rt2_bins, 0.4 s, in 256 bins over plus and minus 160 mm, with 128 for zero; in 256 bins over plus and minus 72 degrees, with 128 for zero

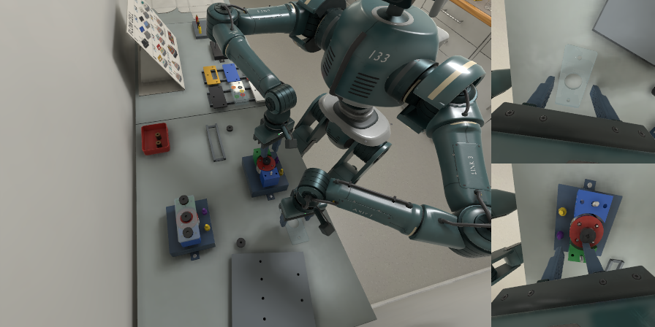R 368 -3 101, 1 0 -100, 100 4 1, 35. L 418 201 29, 0 0 -100, 94 -33 0, 66. Base. Camera 713 322 711, -35 -44 -83, -82 56 4

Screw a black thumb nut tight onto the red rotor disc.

0 124 157 128 128 128 134 175 128 128 128 128 128 128 102 128 128 128
